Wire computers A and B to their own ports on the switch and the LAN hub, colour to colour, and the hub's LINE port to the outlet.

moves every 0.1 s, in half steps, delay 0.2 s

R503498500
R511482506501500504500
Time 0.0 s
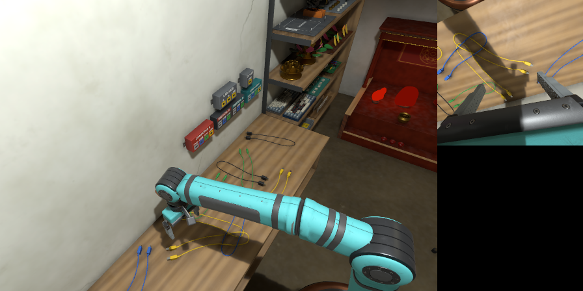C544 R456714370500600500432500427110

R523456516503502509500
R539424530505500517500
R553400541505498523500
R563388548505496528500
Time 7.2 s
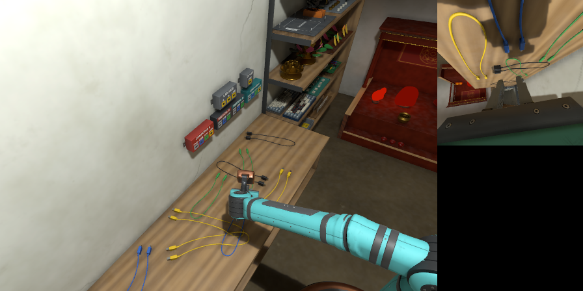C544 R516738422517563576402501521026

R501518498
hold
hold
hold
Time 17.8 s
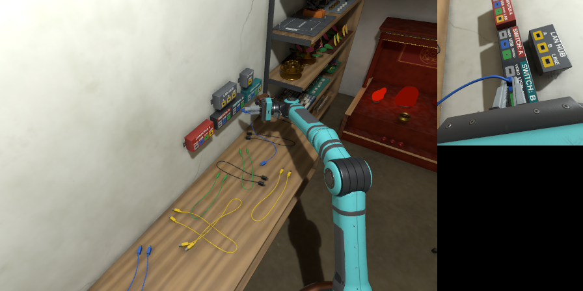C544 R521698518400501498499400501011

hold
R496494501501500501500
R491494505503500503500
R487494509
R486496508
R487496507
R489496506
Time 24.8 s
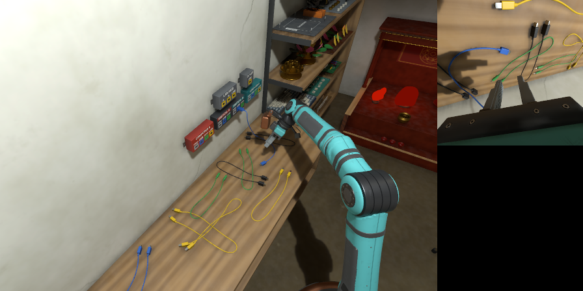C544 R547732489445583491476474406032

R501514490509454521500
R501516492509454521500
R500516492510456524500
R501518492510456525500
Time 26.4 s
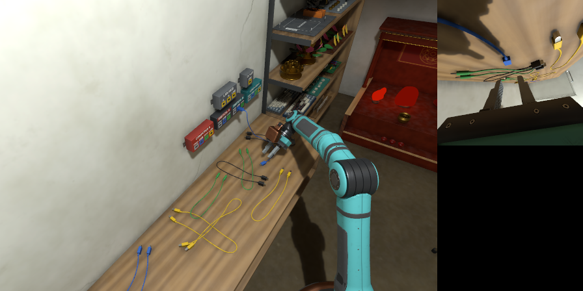C544 R547747485432559456554500416032

hold
R496502495
R493514493500502500500
R488526490501504498500
R485534486
R487538487502504497500
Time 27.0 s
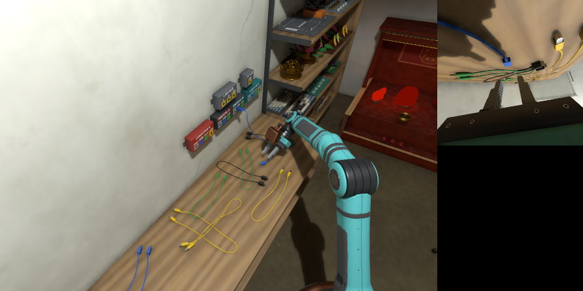C544 R546749485432559457554500416032

R492542490
R496540495
R499534497
R499522497
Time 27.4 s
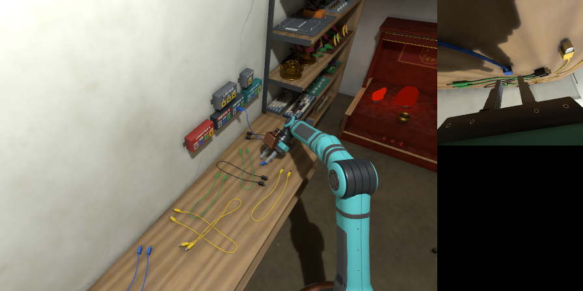C544 R544755484432560458552500415032

R499510497500500500500
hold
hold
R501498498500500500468
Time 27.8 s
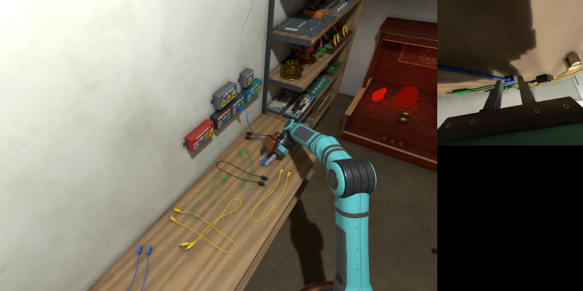C544 R544759484432560458552500415032

hold
hold
hold
hold
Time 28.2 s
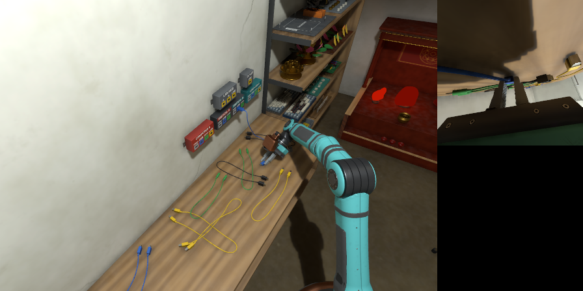C544 R544759484432560458552500415017

hold
R501468503504506498500
R503438511509512494500
R506402525512524491500
R509382536514532487500
R512374550514540487500
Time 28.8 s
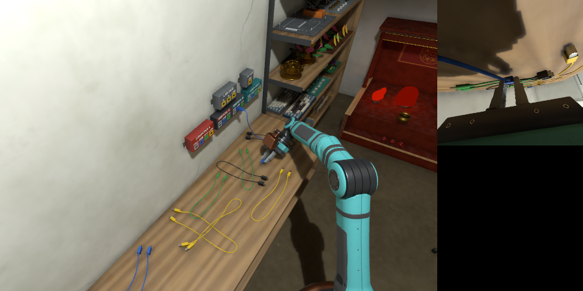C544 R544752485431563464548501412017

R514372558514544489500
R516376565513546490500
R518382570511548493500
R517390573510550494500
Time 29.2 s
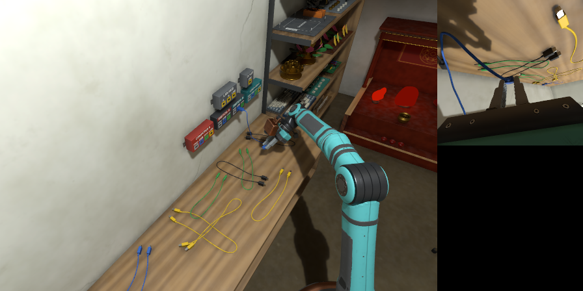C544 R546735493430569481530504405017

R517394577509550498500
R515402579506550501500
R513410581504550504500
R512420582502550506500
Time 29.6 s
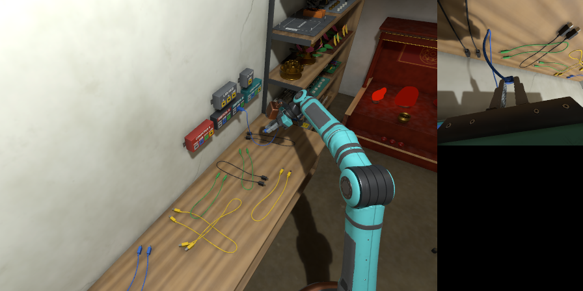C544 R549715507431572506500509400017

R510428586503550508500
R506438588501550510500
R503446589499548513500
R493456593496548516500
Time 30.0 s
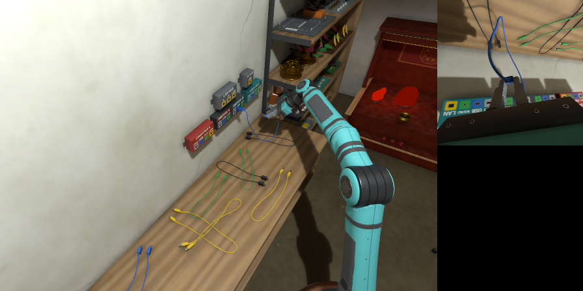C544 R551705519432570523476509403017

R485464595495546517500
R472476595496542517500
R461484590498536517500
R455492573499524514500
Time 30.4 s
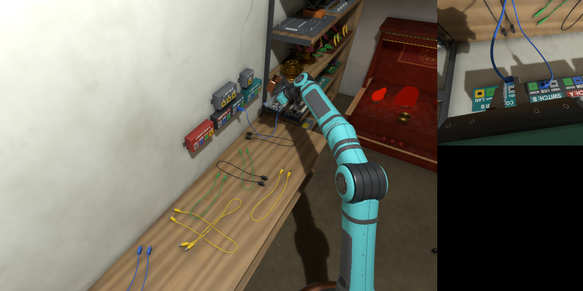C544 R550698534435565539451503413017

R456496553
R469498529
hold
hold
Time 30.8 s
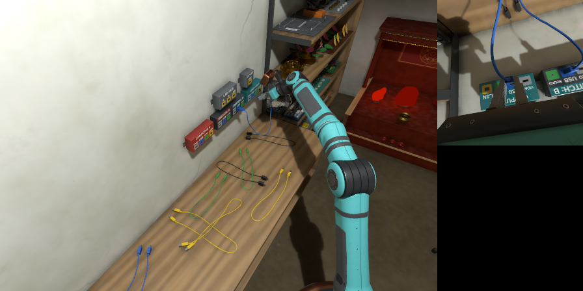C544 R543697546436561547440499420017

hold
hold
hold
hold
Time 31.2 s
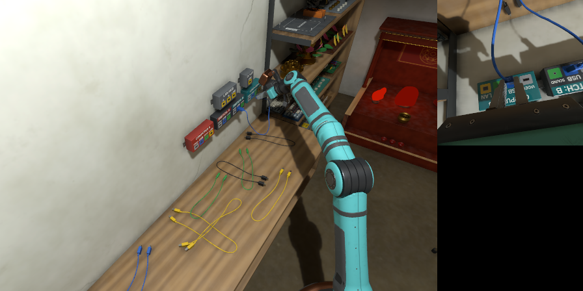C544 R542697547436561547440499420017

hold
hold
hold
hold
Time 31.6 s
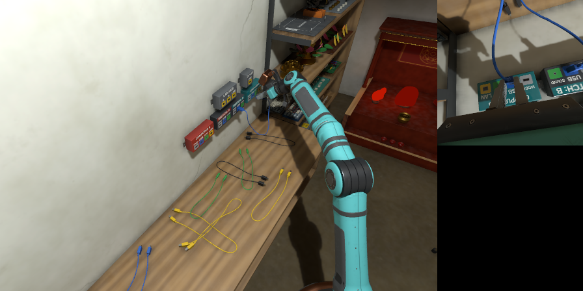C544 R542697547436561547440499420017

R496494501502500499500
R490494503504500499500
R486494505
R485496506
R488496507
R488496507
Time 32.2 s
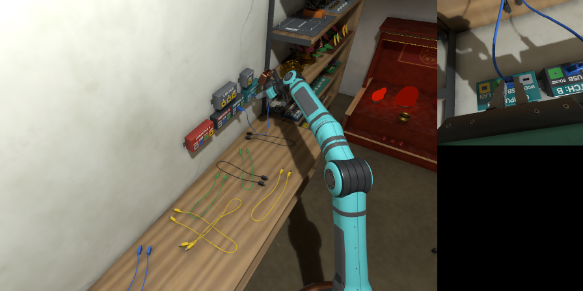C544 R540697548436560548440500420017

R488498507
R485500506
R482500509501500502500
R477502510
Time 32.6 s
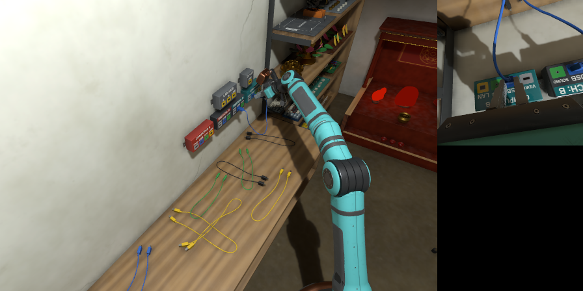C544 R539697549436560548440500420017

R477502510
R477502510
hold
R483502508
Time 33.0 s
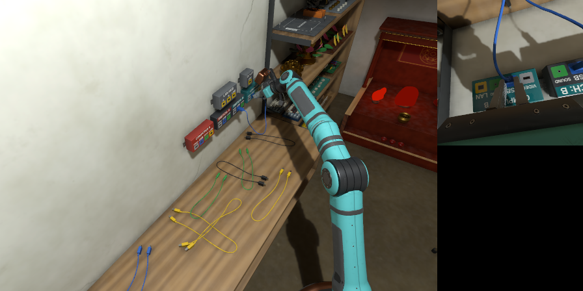C544 R538697550436560548440500420017

R494500502501500502500
R503498498500500500500
R505496496
hold
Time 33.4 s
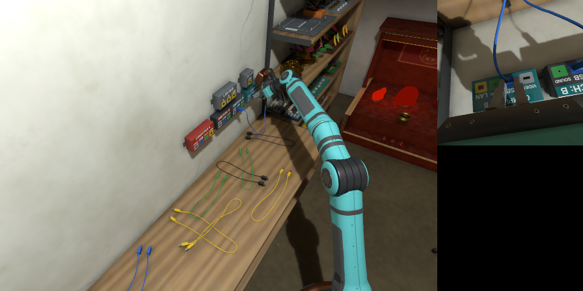C544 R538697550436561548440500420017

hold
hold
R499496496500500500513
hold
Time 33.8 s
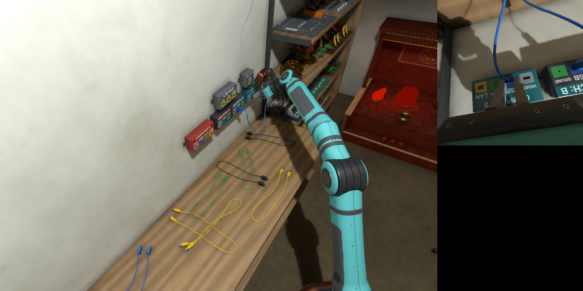C544 R538697550436561548440500420017

hold
hold
R504492495
R510486490
R523478478
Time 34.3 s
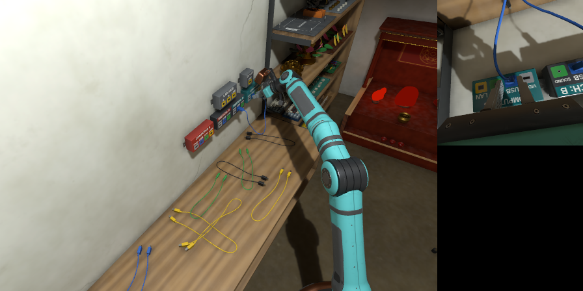C544 R538697550437561548440500420030

R540472463503500500500
R548488447504496499500
R542522436504488499500
R521564437503480498500
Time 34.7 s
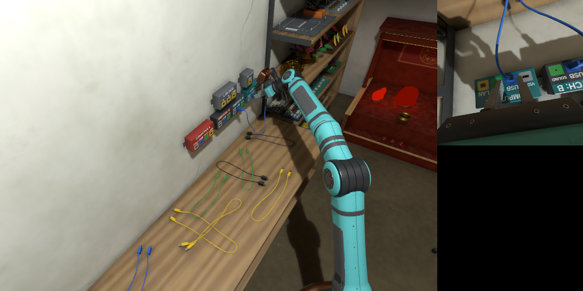C544 R541695548437561548440500420030

R491596450503474498500
R471610464502474499500
R462610477500476500500
R462596485500480500500
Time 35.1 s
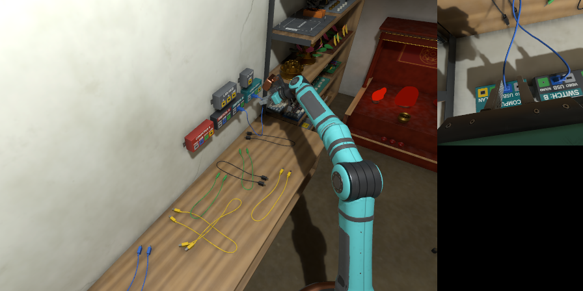C544 R545702538433560544447503415030

R468574490500484500500
R477550494
R489526494500494500500
hold
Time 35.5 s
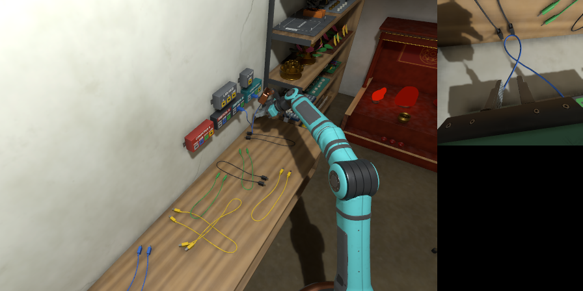C544 R539718536428560536457503410030

hold
hold
R499498498
hold
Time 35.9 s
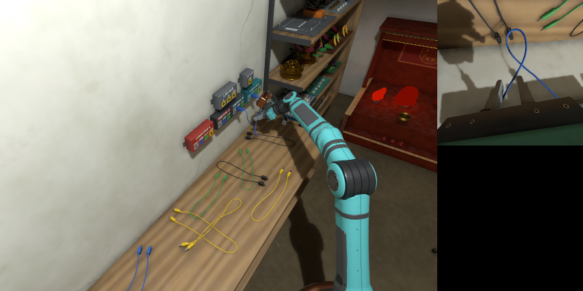C544 R538722535427560534460503408030

hold
hold
R499496498
hold
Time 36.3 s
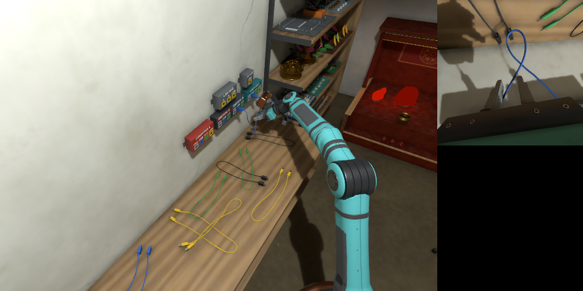C544 R537722536427560534460503408030

hold
hold
hold
R505496496500500500496
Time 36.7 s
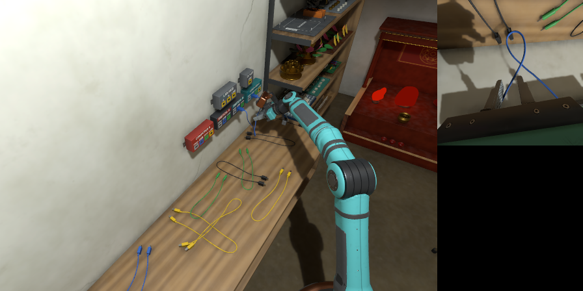C544 R537722536427560534460503408030

R524500490499502498500
R546510484497502499500
R551536493498498501500
R539566509498492501500
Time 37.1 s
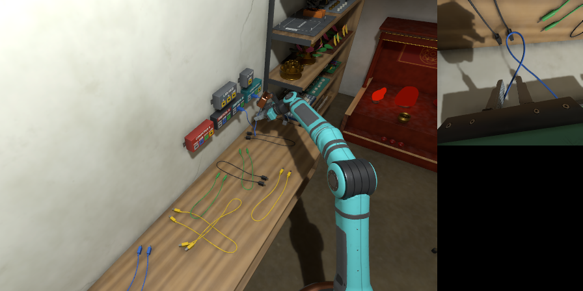C544 R540723535428560534459503409026

R506590528498488501500
R475596539498486501500
R451584538498488501500
R444570532498490501500
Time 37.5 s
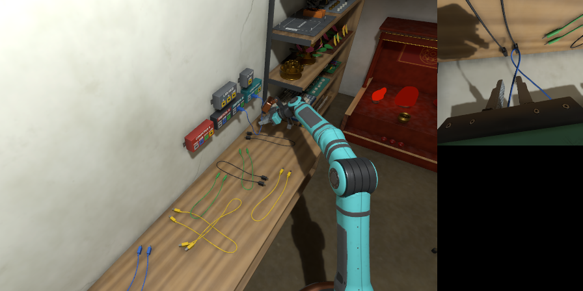C544 R543735538426560530464501407026

R448552521498492501500
R458536515
R472518505
hold
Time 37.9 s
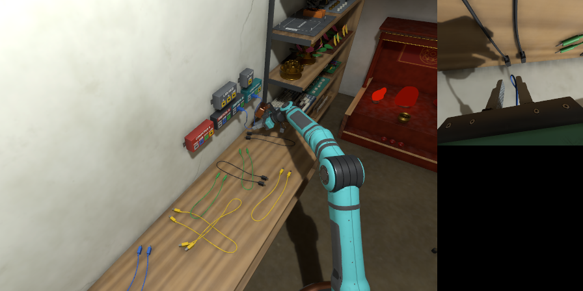C544 R536745543424560525468500405026

hold
hold
hold
hold
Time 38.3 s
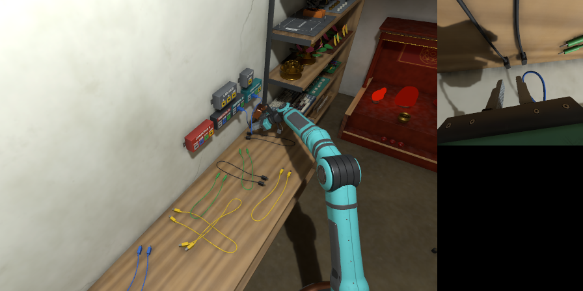C544 R533747543424560525469500405026

hold
R496508499500498500500
R492522502498496501500
R489532504498494501500
R487536504500492500500
R490538501
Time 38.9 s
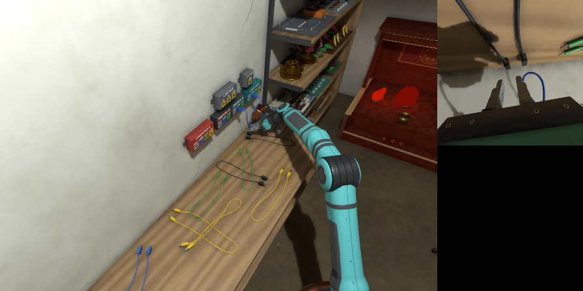C544 R533748543424560524470500405026

R493542498
R498538499
R499528496
R501516498
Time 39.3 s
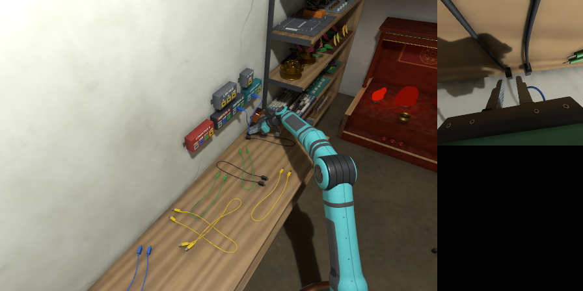C544 R531756544423560521473500404026

hold
hold
R501498498500500500474
hold
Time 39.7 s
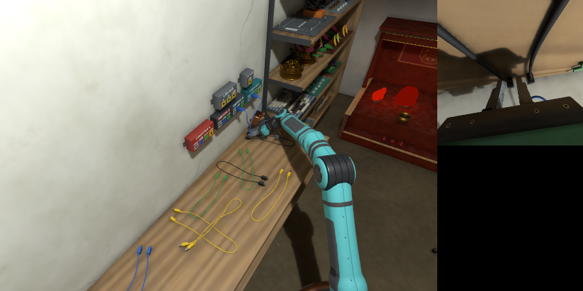C544 R531759544423560521473500404026

hold
hold
hold
hold
